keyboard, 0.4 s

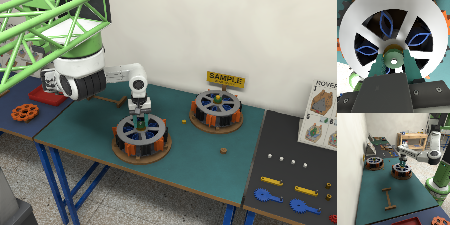R -123 863 1059, 0 100 0, 98 0 19, 38. Base. Camera 984, 0 60 80, 100 0 0

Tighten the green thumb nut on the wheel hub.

> e46 x10
